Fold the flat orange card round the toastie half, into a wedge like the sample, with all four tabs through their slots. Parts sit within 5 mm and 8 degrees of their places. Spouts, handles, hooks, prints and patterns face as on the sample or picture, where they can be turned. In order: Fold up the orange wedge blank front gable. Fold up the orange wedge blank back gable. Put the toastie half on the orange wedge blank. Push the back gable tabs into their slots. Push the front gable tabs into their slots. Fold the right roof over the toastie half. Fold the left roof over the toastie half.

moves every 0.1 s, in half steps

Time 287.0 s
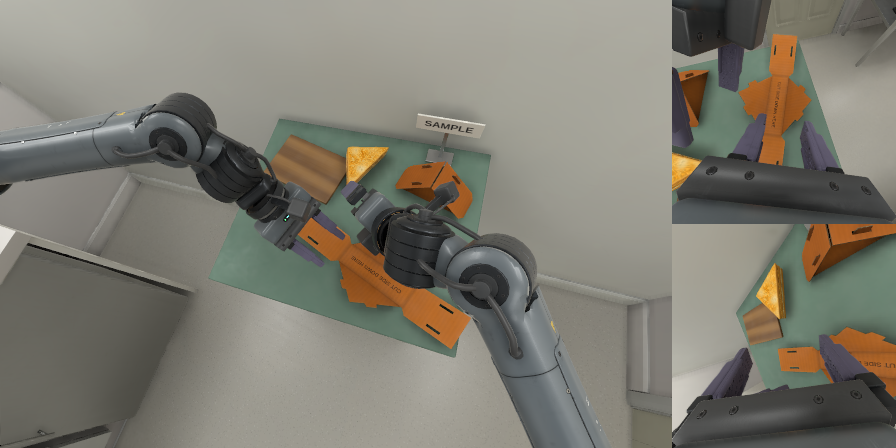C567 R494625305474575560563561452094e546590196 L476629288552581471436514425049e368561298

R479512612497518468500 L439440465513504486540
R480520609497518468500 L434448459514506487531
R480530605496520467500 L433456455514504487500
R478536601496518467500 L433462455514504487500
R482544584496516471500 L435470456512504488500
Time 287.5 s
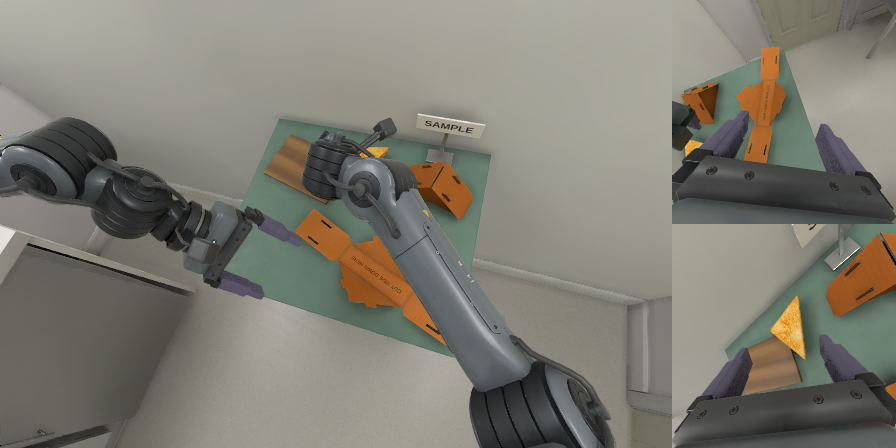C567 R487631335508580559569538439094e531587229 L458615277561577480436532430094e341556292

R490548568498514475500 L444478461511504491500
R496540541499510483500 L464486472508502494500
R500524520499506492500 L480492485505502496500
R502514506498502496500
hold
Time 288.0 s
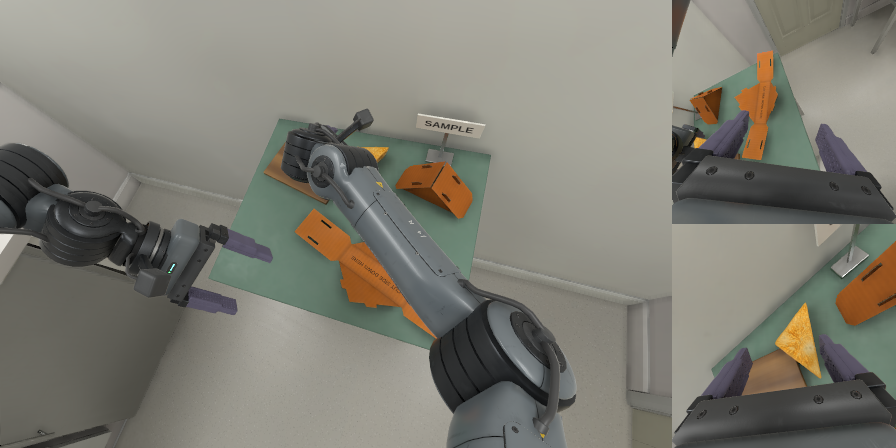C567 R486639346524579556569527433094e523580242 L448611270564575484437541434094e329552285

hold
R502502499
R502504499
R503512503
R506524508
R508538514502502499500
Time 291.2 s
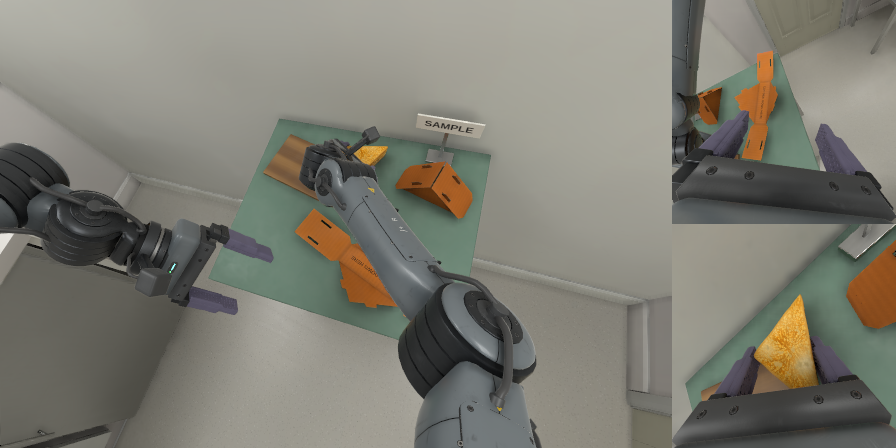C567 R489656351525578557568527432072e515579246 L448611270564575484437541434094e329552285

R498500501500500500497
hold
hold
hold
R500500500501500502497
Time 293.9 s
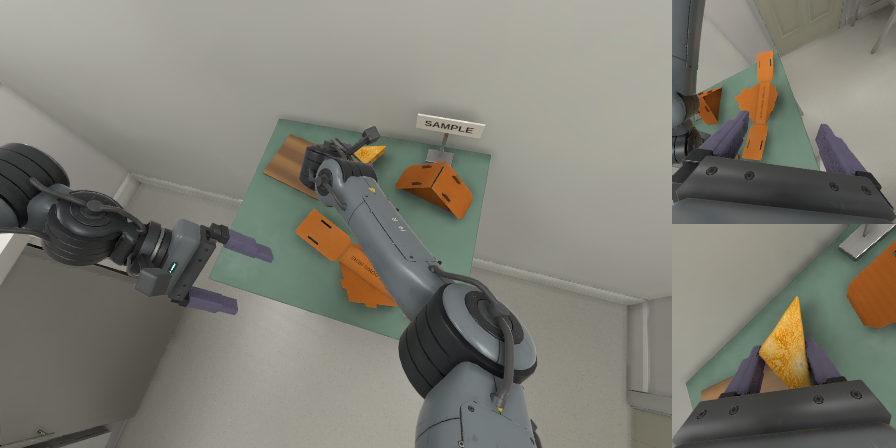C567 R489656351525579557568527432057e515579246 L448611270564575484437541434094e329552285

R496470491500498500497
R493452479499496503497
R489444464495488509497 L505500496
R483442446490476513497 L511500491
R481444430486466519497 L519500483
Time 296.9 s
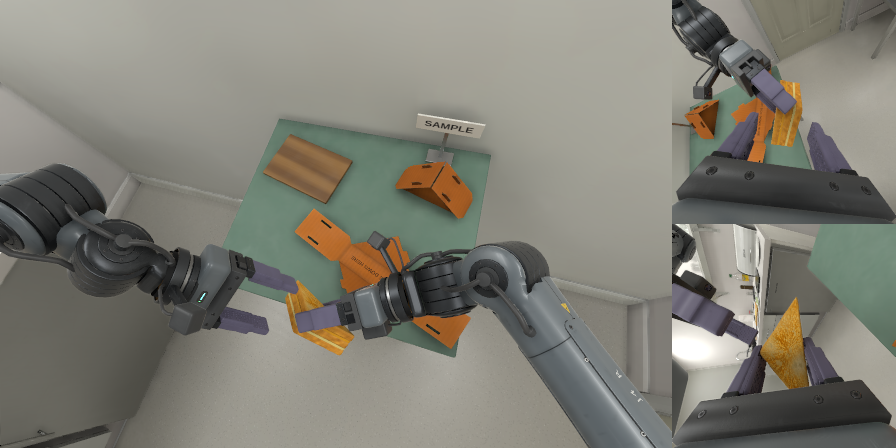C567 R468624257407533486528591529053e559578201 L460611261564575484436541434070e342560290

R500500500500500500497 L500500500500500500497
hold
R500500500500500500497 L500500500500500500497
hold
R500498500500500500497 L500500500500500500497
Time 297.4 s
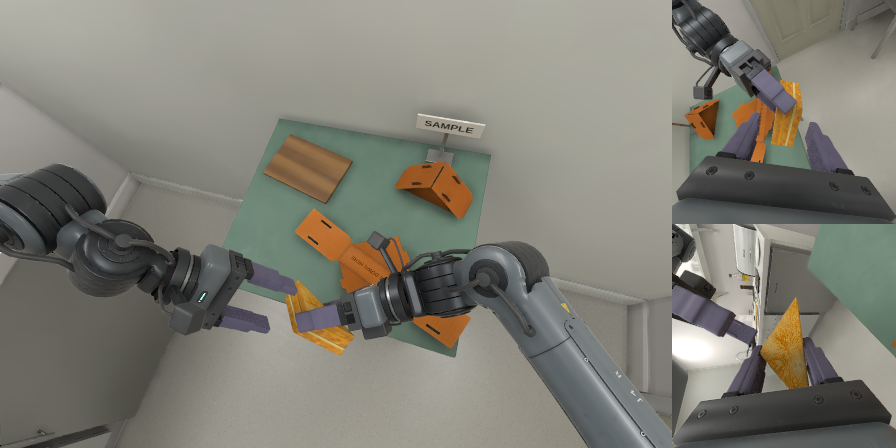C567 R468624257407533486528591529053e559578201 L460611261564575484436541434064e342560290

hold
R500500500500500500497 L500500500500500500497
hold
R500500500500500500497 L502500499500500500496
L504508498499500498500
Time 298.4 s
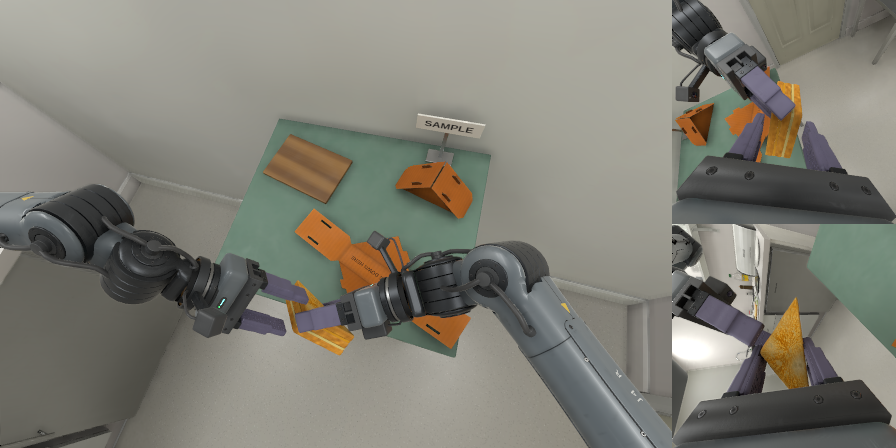C567 R468624257407534486528591529052e559578201 L464619259567572482438541433054e343566286

L521526493497500497500
L517518495
R500500500500500500497
R500500500 L502502499
hold
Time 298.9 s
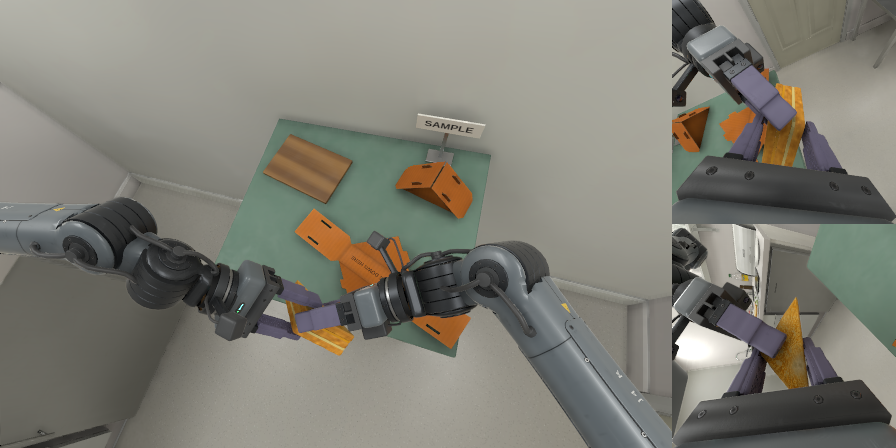C567 R468624257407534486528591529052e559578201 L468624258568570481439541433054e346569285

R500500500500500500497
hold
hold
R500500500501500502497 L500500500500500500497
hold
hold
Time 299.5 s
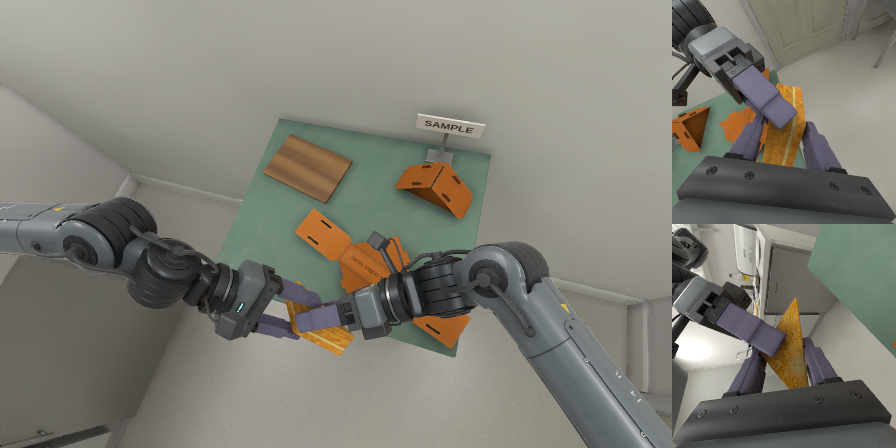C567 R468624257407533486528591530052e559578201 L468624258568570481439541433054e346569285

R500498500500500500497
L502500499500500500497
L502500499500500500497
L500502500500500500497
R500500500500500500497 L498502501500500500497
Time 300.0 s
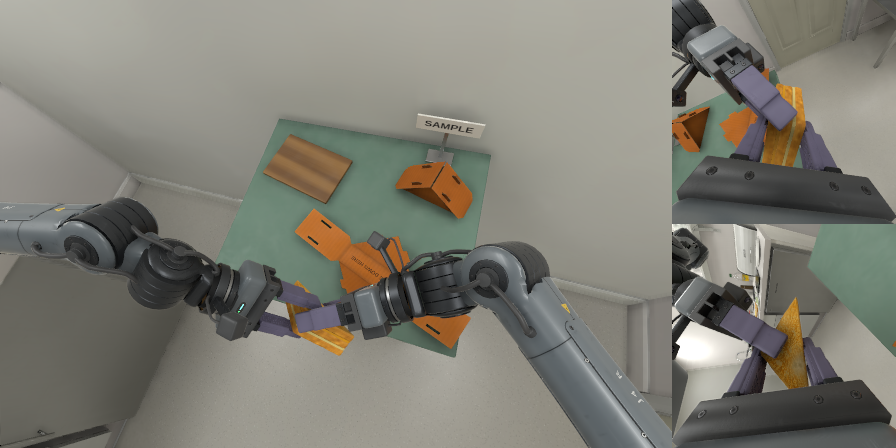C567 R468624257407533486528591530052e559578201 L468624258568570481439541433045e346570285

L498500501500500500497
L500498500500500500497
L500500500500500500497
hold
L500500500500500500497
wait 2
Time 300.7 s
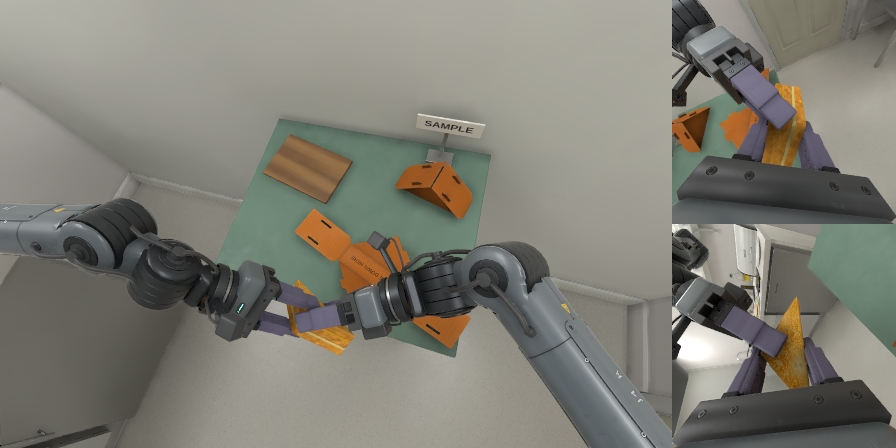C567 R468624257407533486528591529053e559578201 L468624258569570481439542433043e346570285

hold
R500500500500500500516
hold
hold
hold
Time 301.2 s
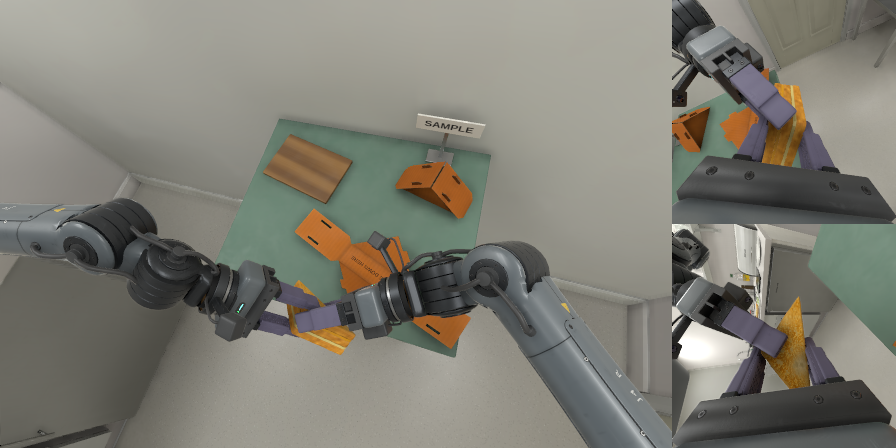C567 R468624257407533485527592529055e558578201 L468624258569570481439542433043e346570285

L500500500500500500497
hold
L500500500500500500497
L500498500500500500497
L500500500500500500497
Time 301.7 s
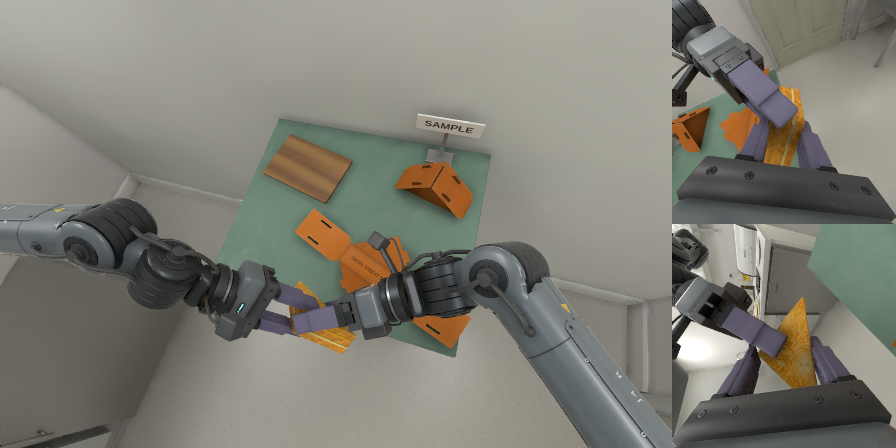C567 R468624257407533486528591529069e559578201 L468624258569570481439542433039e346569285

L500500500500500500497
R500500500500500500507 L500500500500500500497
L500500500500500500497
L500500500500500500497
L500500500500500500497
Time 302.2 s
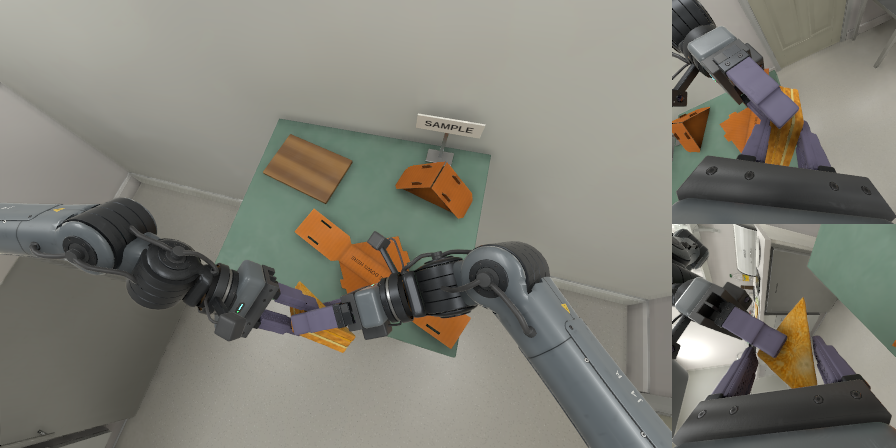C567 R468624257407533486528591529077e559578201 L468624258569570481439542433037e346569285

L502500499500500500497
L502500499500500500497
L500500500500500500497
L498500501500500500497
L500500500500500500497
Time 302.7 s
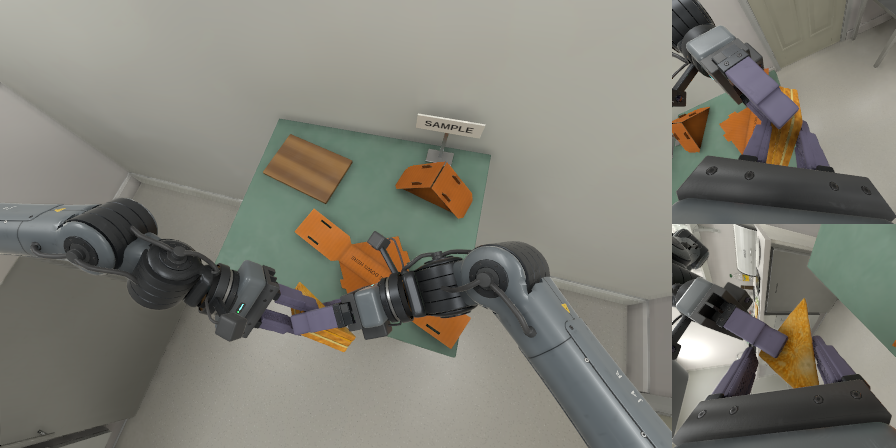C567 R468624257407533486528591529077e559578201 L468624258568570481439542433034e346570285

L500498500500500500497
L501498502500500500497
R505498502500500500517 L501500502500500500497
R517494504 L500500500500500500497
R537488506 L500500500500500500497
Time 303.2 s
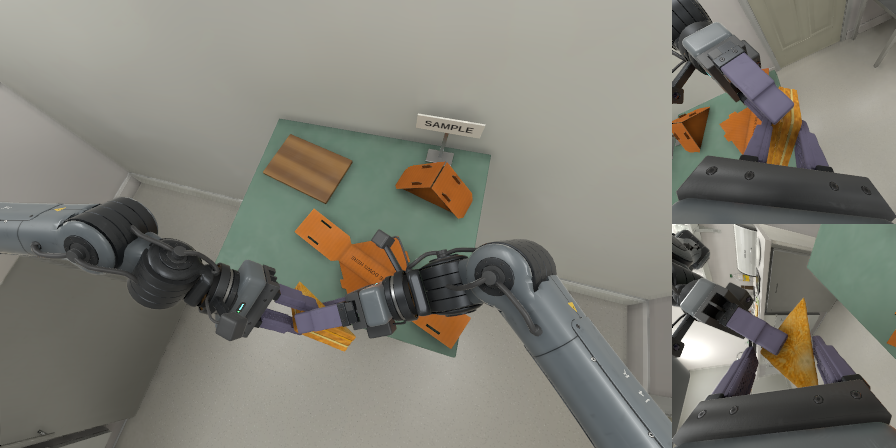C567 R470623258407533486528592529077e559578201 L468624258568570481438541433033e346570285

R561480506501500497500 L500500500500500500497
R577480506507500495500e544448492 L503500501498500501497
R581488502515502489500e548442479 L509502507497498503497
R584500497526502480500 L518506516496498506497
R579516492536502473500 L532512530490498511497
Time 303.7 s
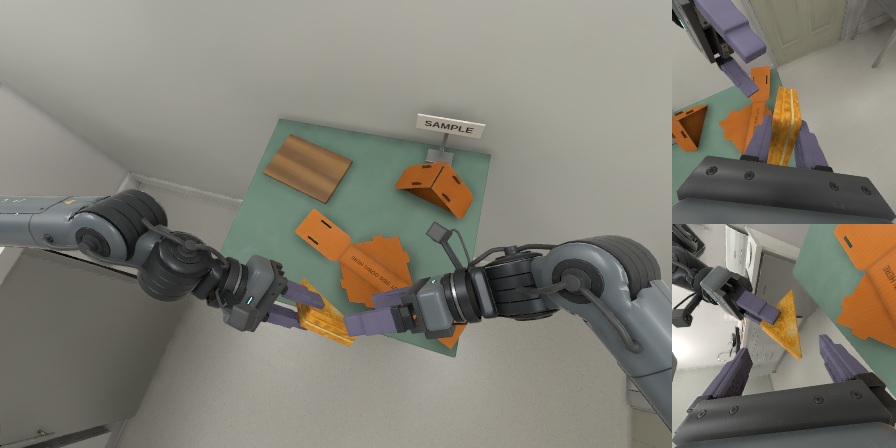C567 R492620258411546493539582542094e570565196 L471625260566572479438537431033e349570287

R578528494542502467500e529456437 L545520544485498515497
R578538499544502461500 L555524552484496518497
R573546503545498459500 L559528555483496521497
R569552507542496456500 L559532555483496521497
R562556512539494455500 L553538553483494521497
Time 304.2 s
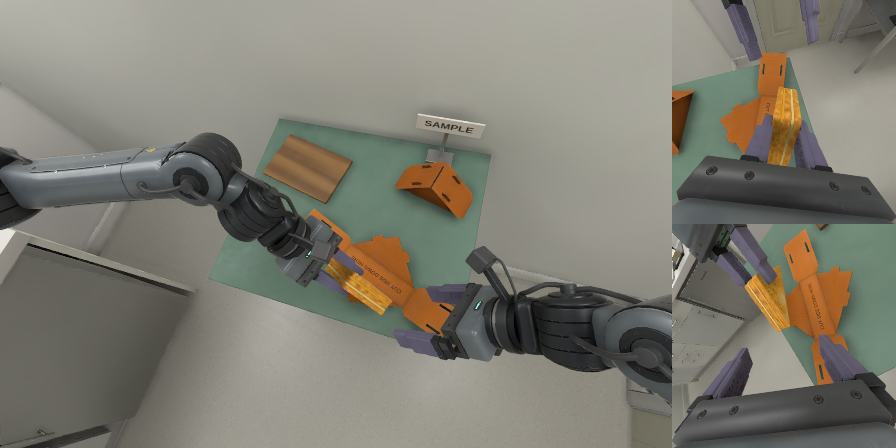C567 R511631259432572515560543568094e576554181 L485632274554578470436516425032e373569295

R547562519537494455500 L549544548485494520497
R531558521532494458500 L542544541490496517497
R516546521524494466500 L529538531496498511497
R503532516514496477500 L516530521498498505497
R498514510506498489500 L506518508
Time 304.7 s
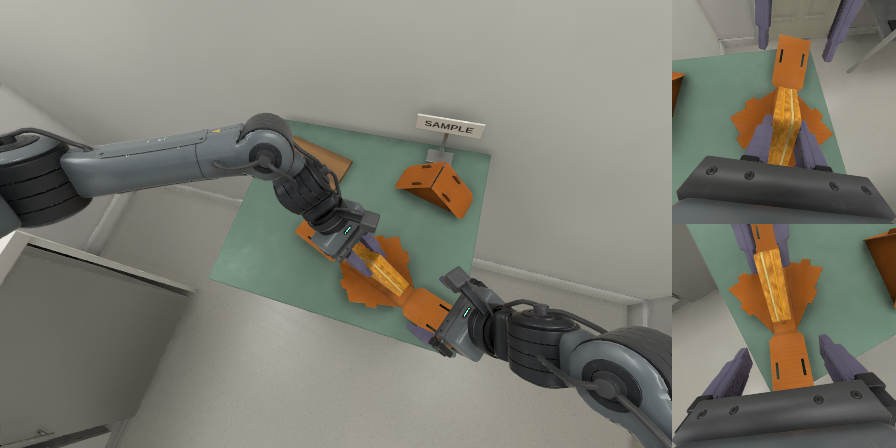C567 R518645264458585532563501578094e575555179 L495643284545582464437500422032e393567295

R499504503503500497500 L503504503500500500497
hold
L500500500500500500497
hold
L500500500500500500497
R497504503 L500504500
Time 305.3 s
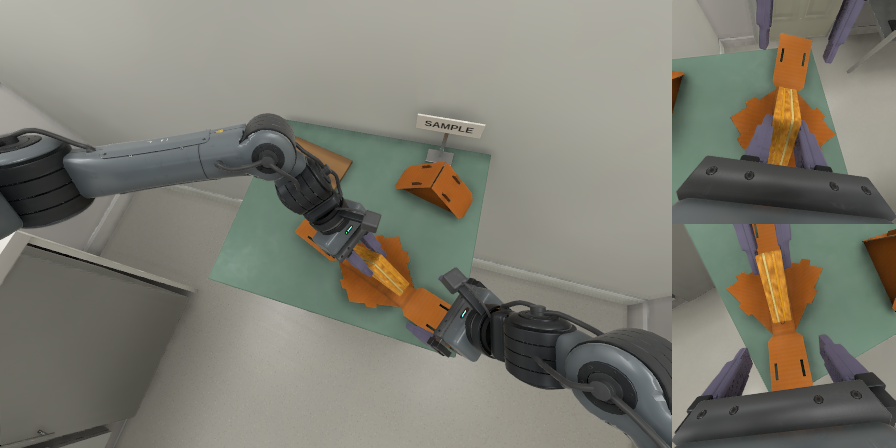C567 R518645264459585533563500578094e575556179 L495644284544582464437500422032e394567295

R489514509 L498516501502500499497
R479528516 L496528502
R470540522 L496540502500500500497
R470544526 L499540503
R473542523 L499526503499500498497
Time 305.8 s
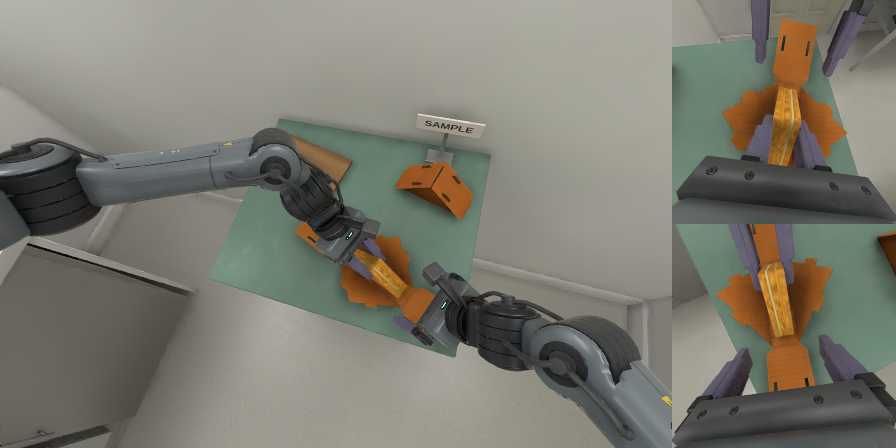C567 R513652268459585533563500578094e571565184 L494651284545582464437500422032e396570293

R477536518 L500512500
R480524515
R484514513
R485506511 L500502500501500502497
R488502507
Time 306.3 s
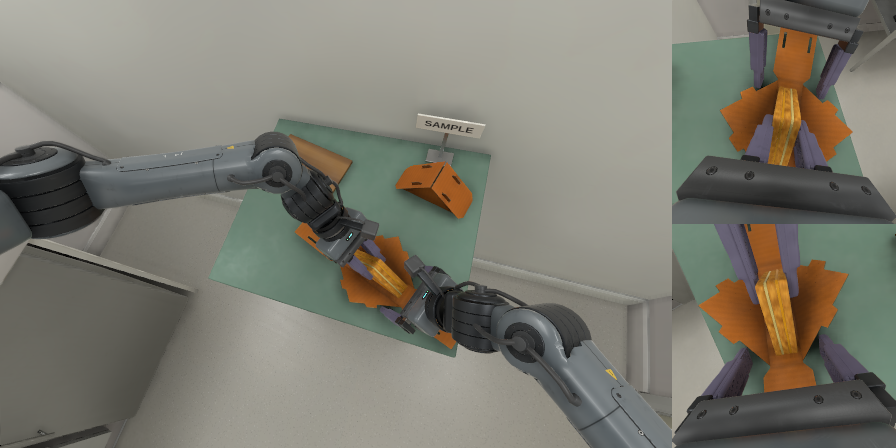C567 R507660273459585533563500578094e566571188 L495653284545582464437500422032e396570292

R495500504
L499502498
L499502498502500499497
hold
L500502500500500500500
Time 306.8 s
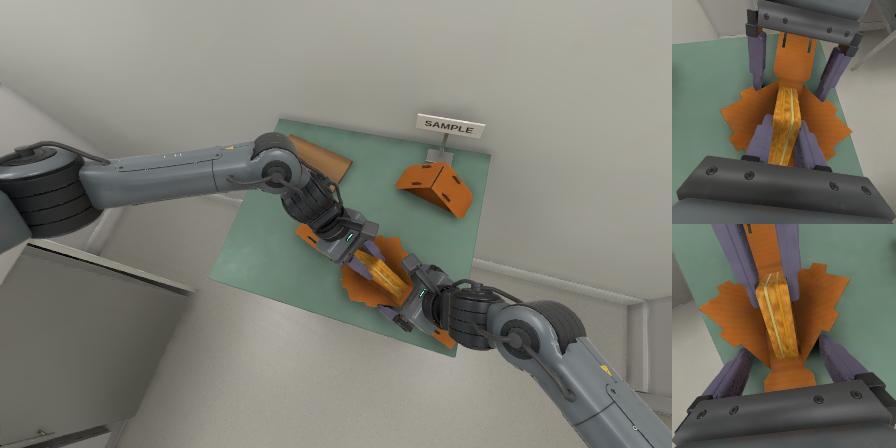C567 R506660274459585533563500578094e566572189 L494653284545582464437501422032e396570292

hold
hold
L499502498500500500522
hold
hold
L500502500
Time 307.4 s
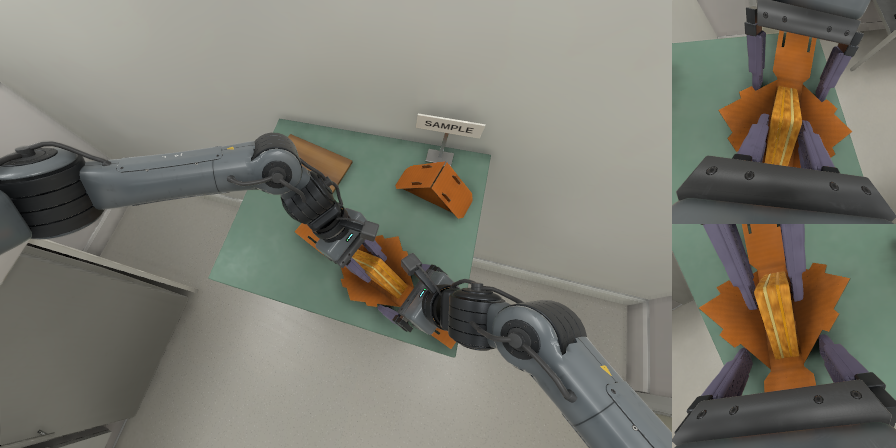C567 R506660274459585533563500578094e566572189 L494654284545582464437501422049e396570292

hold
hold
L498496501
L492486506
R500500500500500500460 L482470514
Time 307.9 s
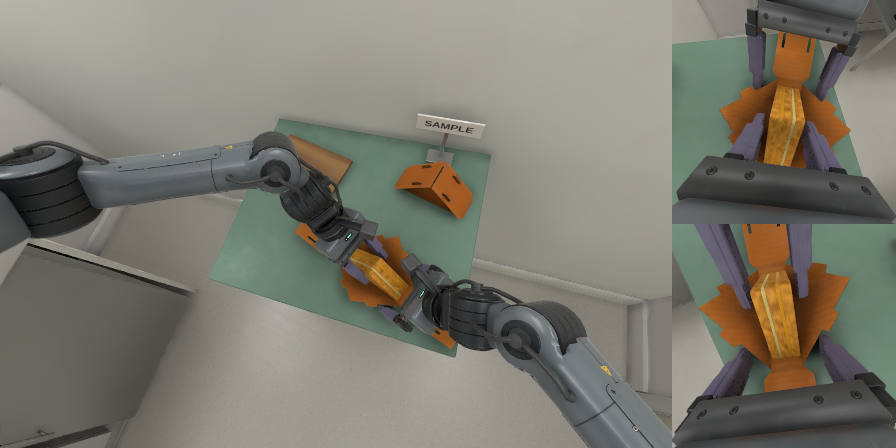C567 R506660274459585533563500578094e566572189 L494653284545582464437501422054e395570293

R498500501500500500460 L470454526
R498500501500500500460 L456450539500500500460
L437458551500500500460
L425474559498500501460
R500500500500500500490 L417492564
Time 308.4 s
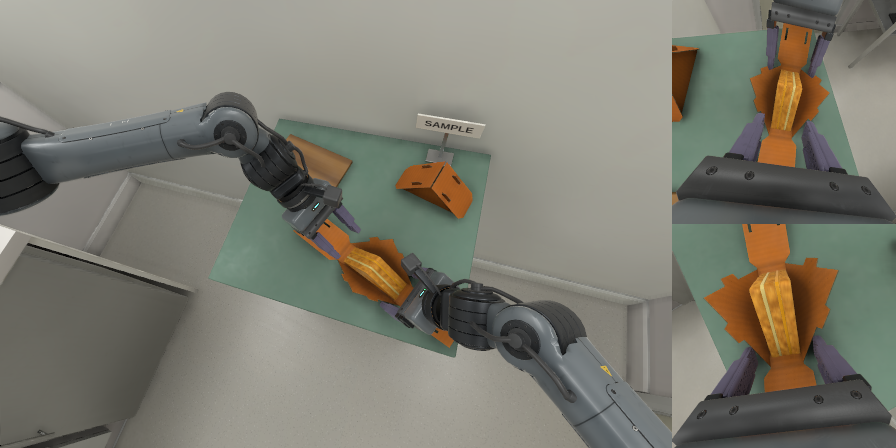C567 R506660274459585533563500578071e566572189 L479641296545582464437501422054e381563299

R500502500500500500490 L412510569
R500500500500500500490 L412522569500500500472
R500500500500500500490 L419530564
R500500500500500500490 L433534553
R500502500500500500490 L453530538
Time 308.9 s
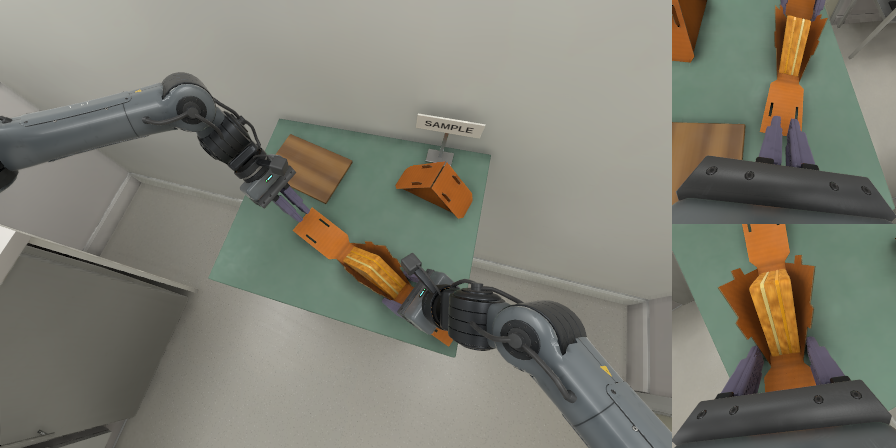C567 R506660274459585533563500578063e566572189 L457647314545581464437500422012e370560300

R500502500500500500490 L474520520501500502500
R500500500500500500490 L491510508
R499500498499500498494
L500502500
R500500500
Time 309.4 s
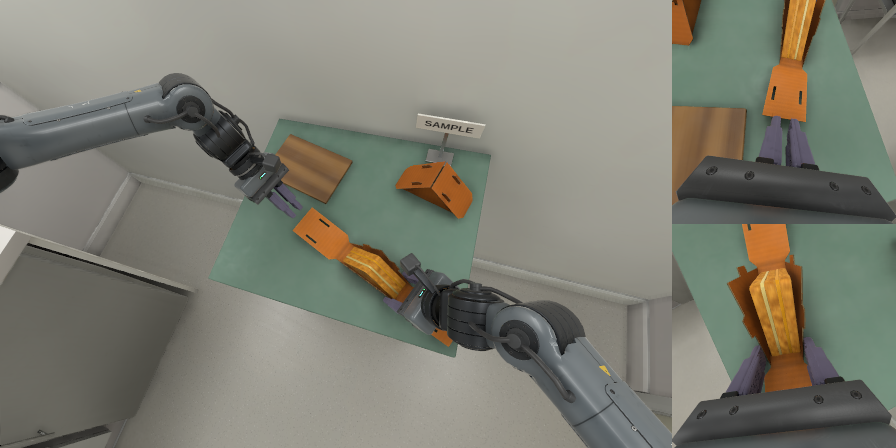C567 R506660274459585533563500578056e566572189 L453650317545582464437500422012e370560300

hold
hold
hold
L494514502e503494503
L492528506e511492504
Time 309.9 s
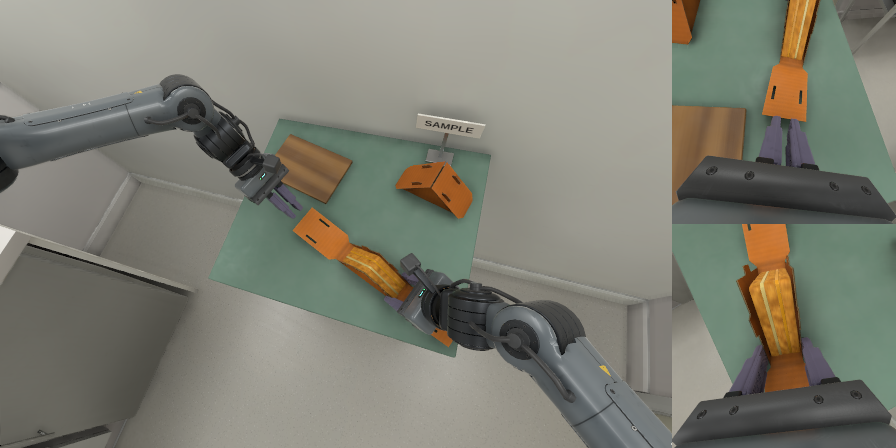C567 R506660274459585533563500578049e566572189 L453651317545582464437500422012e371559300

L495536504e516498502
L502538499e520504500
L509528492e517504499
L516512487e509500500
L519490483e500490504
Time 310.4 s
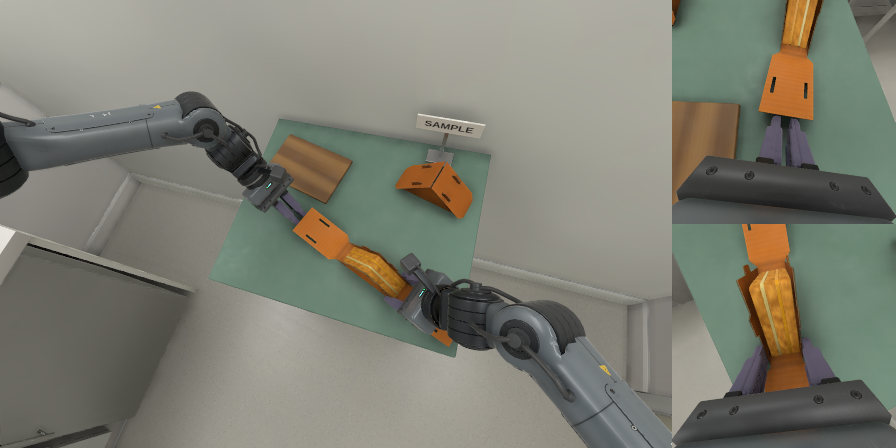C567 R506660274459585533563500578049e566572189 L454659316545582464437500422012e375559300

L521468482e490482507
L524452481
L529444477
L536444472
L540448467
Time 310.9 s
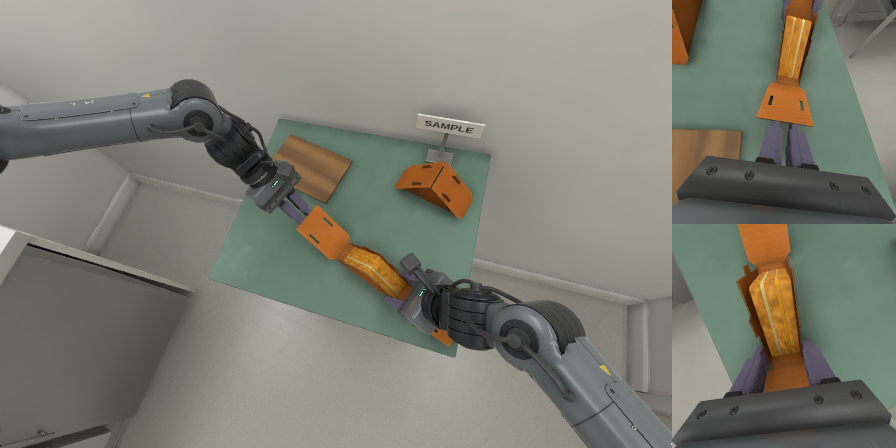C567 R506660274459585533563500578049e566572189 L462647310545582464437500422012e372554302

L549458462
L553468457
L556480454
L556490454
L555504456
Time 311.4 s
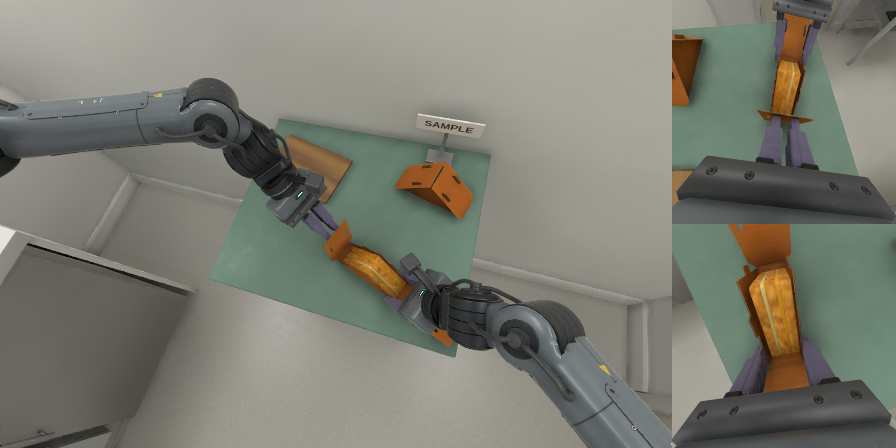C567 R506660274459585533563500578049e566572189 L475639299545582464437500422012e379554303

L551512461
L540518465
L530520474
L521520482
L515518489
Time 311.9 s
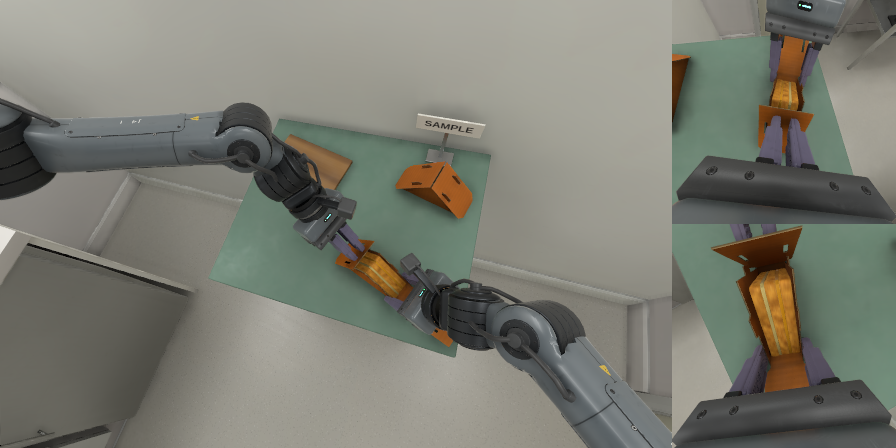C567 R506660274459585533563500578049e566572189 L486643290545582464437500422012e388558301

L509518492
L508518492
L505514496
L504508498
hold
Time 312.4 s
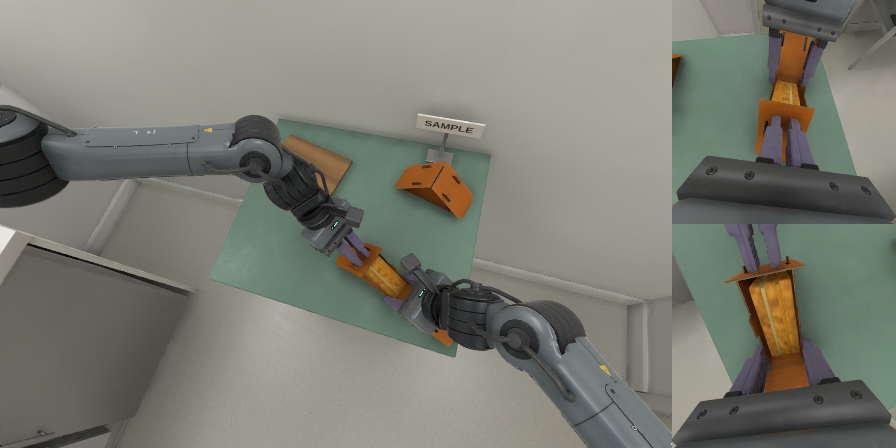C567 R506660274459585533563500578049e566571189 L489647288545582464437500422012e390560299

hold
R500500500501500502515
hold
R500500500500500500500
hold
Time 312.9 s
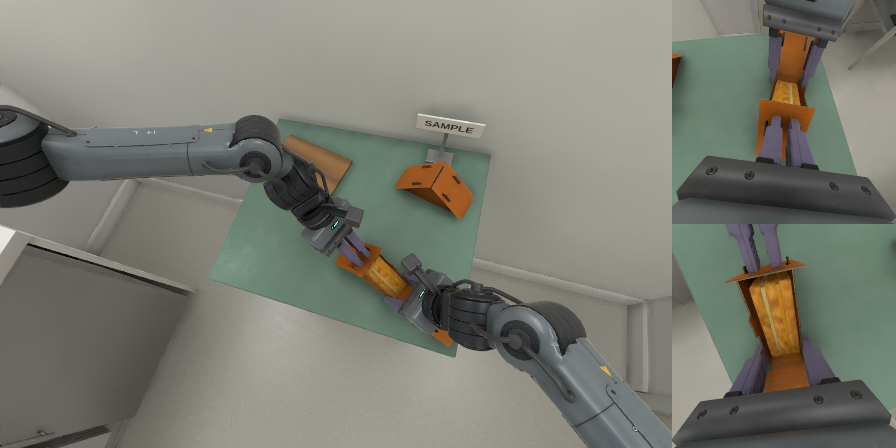C567 R506660274459585533563500578049e566571189 L489647288545582464437500422012e391561299

hold
hold
hold
hold
R503492497
R511478491
